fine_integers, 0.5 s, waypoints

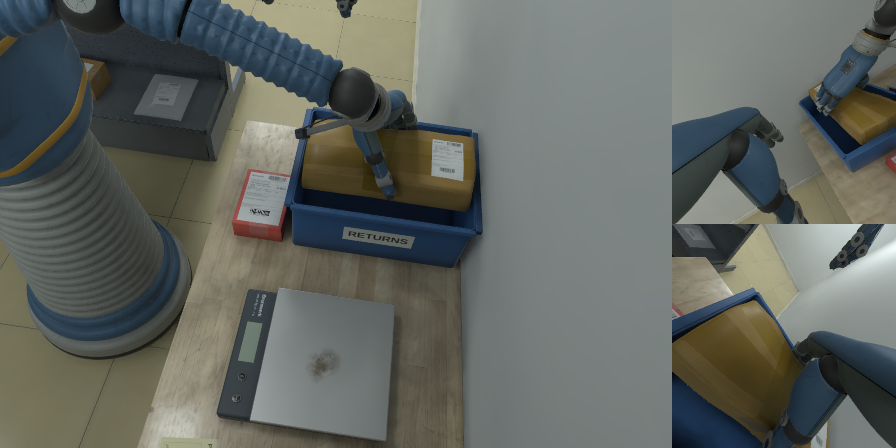R 967 -46 196, 46 -9 -88, 1 100 -9, 154, tips 28 -20 195, 37 173 194, 8 170 199, -21 168 194. L 722 256 364, 0 0 -100, -100 0 0, 154, tips 26 17 196, 37 -167 198, 7 -168 200, -22 -169 194. Camera 880 -806 1016, -1 57 -82, 99 13 7
96694,-4563,19601,-205,26604,-1263,15360,2769,-1986,19474,3742,17313,19403,765,16990,19949,-2107,16821,19389,72199,25590,36427,22201,-22196,-13,15360,2649,1730,19639,3707,-16706,19849,707,-16768,19955,-2203,-16856,19366

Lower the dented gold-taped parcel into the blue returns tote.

96732,-4664,12856,-205,26577,-1237,15049,2202,221,19767,3709,15365,19985,788,15220,20196,-2064,16089,19573,72249,25527,36397,22200,-22201,-30,15360,2649,1730,19639,3707,-16706,19849,707,-16768,19955,-2204,-16856,19366
